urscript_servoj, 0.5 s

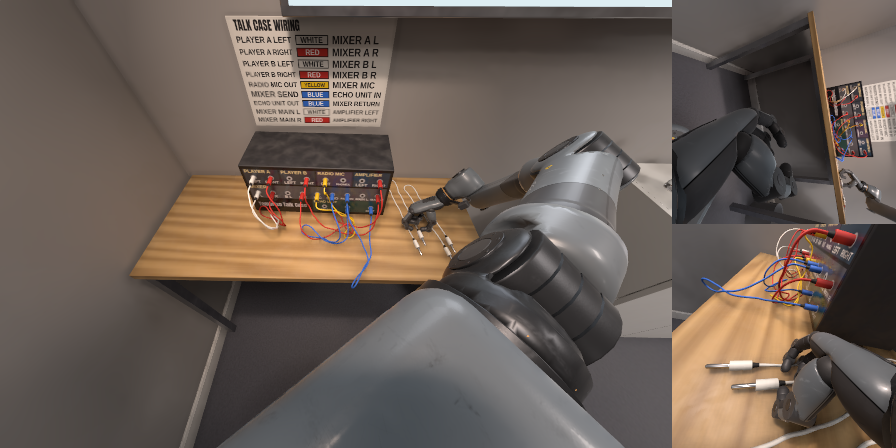R joints 22 91 -89 64 1 59 75, 333 -549 799, -27 26 -93, 81 59 -7, 10, tips 17 28 108, 26 65 109, 6 44 75, -13 40 67. L joints -49 35 -40 77 -9 63 118, 84 144 738, 21 -96 20, -87 -9 49, 12, tips 17 -26 108, 26 -66 109, 6 -44 75, -13 -40 67. Torso joints 697. Base. Head -35 52. Camera 111 -43 1444, 50 -36 -79, -58 -82 0
servoj([0.3912, 1.5813, -1.5501, 1.1211, 0.0122, 1.0328, 1.3032]) # right
rq_move(228) # right
set_thumb([0.017, 0.028, 0.108]) # right
set_index([0.026, 0.065, 0.109]) # right
set_middle([0.006, 0.044, 0.075]) # right
set_ring([-0.013, 0.040, 0.067]) # right
servoj([-0.8471, 0.6032, -0.7019, 1.3460, -0.1513, 1.1008, 2.0543]) # left
rq_move(223) # left
set_thumb([0.017, -0.026, 0.108]) # left
set_index([0.026, -0.066, 0.109]) # left
set_middle([0.006, -0.044, 0.075]) # left
set_ring([-0.013, -0.040, 0.067]) # left
set_torso([0.697])
set_base([0.000, 0.000, 0.0000])
set_head([-0.6164, 0.9089])

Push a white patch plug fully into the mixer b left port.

servoj([0.3910, 1.5812, -1.5509, 1.1189, 0.0115, 1.0336, 1.3034]) # right
rq_move(252) # right
set_thumb([0.017, 0.033, 0.108]) # right
set_index([0.024, 0.056, 0.109]) # right
set_ring([-0.014, 0.041, 0.066]) # right
rq_move(222) # left
set_thumb([0.017, -0.026, 0.107]) # left
set_index([0.026, -0.067, 0.109]) # left
set_base([0.000, 0.000, -0.0003])
